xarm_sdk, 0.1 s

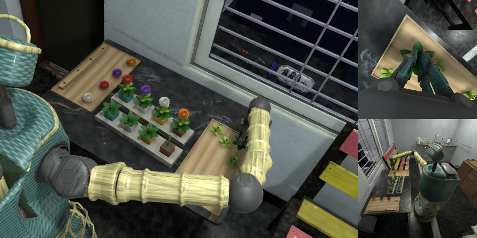R 723 -606 83, 0 1 -100, -93 -36 -1, 13. Base. Camera -382 -664 1428, 60 20 -77, 48 -86 15
arm.set_servo_cartesian([723.2, -606.0, 82.7, -179.6, 0.2, -68.8])
arm.set_gripper_position(96)
base.move(0.0, 0.0, 0.0)

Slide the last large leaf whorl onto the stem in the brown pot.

arm.set_servo_cartesian([697.4, -575.5, 115.5, -179.7, 0.0, -64.4])
arm.set_gripper_position(52)
